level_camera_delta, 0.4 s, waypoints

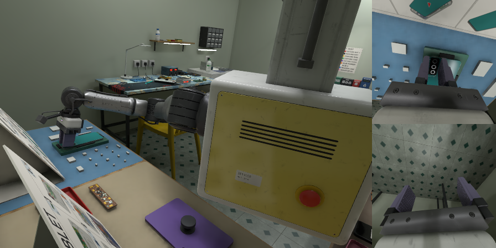R 434 583 843, 0 100 0, 92 0 -40, 94. L -419 419 782, -15 98 -15, -72 0 69, 22. Base. Camera 1310, 3 37 93, 100 -9 0

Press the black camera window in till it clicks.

R500500500 L502500502504500496499 B500500500
